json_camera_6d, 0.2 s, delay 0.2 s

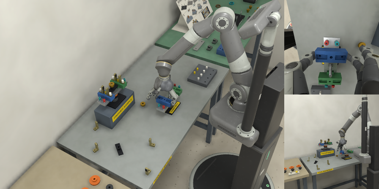R 135 30 1944, 6 72 69, -85 -34 41, 89, tips 0 -59 176, 30 94 177, 0 54 178, -30 95 176. Base. Camera 1494, -6 -72 -69
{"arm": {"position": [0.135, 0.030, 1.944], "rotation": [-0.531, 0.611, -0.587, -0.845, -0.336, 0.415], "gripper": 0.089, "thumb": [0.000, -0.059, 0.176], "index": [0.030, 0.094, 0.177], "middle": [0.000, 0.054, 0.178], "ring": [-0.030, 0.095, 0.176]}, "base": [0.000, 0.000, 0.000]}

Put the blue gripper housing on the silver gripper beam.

{"arm": {"position": [0.136, 0.033, 1.947], "rotation": [-0.531, 0.611, -0.587, -0.846, -0.337, 0.414], "gripper": 0.074, "thumb": [0.000, -0.030, 0.173], "index": [0.030, 0.094, 0.177], "middle": [0.000, 0.013, 0.169], "ring": [-0.030, 0.094, 0.176]}, "base": [0.000, 0.000, 0.000]}
